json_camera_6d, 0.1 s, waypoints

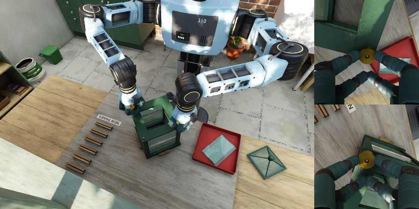R -98 20 726, 5 59 80, 73 -57 37, 19, tips 18 -17 131, 19 18 131, -19 5 127, -19 -6 127. L 100 83 667, 5 59 81, 79 -52 33, 18, tips 19 18 130, 19 -17 130, -19 -3 126, -19 7 127. Camera 810, -5 -59 -80
{"right": {"position": [-0.098, 0.020, 0.726], "rotation": [-0.678, -0.570, 0.465, 0.734, -0.567, 0.374], "gripper": 0.019, "thumb": [0.018, -0.017, 0.131], "index": [0.019, 0.018, 0.131], "middle": [-0.019, 0.005, 0.127], "ring": [-0.019, -0.006, 0.127]}, "left": {"position": [0.100, 0.083, 0.667], "rotation": [-0.614, -0.619, 0.490, 0.788, -0.517, 0.334], "gripper": 0.018, "thumb": [0.019, 0.018, 0.130], "index": [0.019, -0.017, 0.130], "middle": [-0.019, -0.003, 0.126], "ring": [-0.019, 0.007, 0.127]}}

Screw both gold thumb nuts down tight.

{"right": {"position": [-0.101, 0.022, 0.725], "rotation": [-0.515, -0.673, 0.531, 0.856, -0.440, 0.272], "gripper": 0.004, "thumb": [0.019, -0.001, 0.124], "index": [0.018, -0.006, 0.120], "middle": [-0.019, -0.004, 0.122], "ring": [-0.019, 0.004, 0.122]}, "left": {"position": [0.100, 0.082, 0.667], "rotation": [-0.620, -0.615, 0.487, 0.783, -0.523, 0.336], "gripper": 0.005, "thumb": [0.019, -0.002, 0.122], "index": [0.020, 0.016, 0.111], "middle": [-0.019, 0.015, 0.115], "ring": [-0.019, -0.013, 0.116]}}
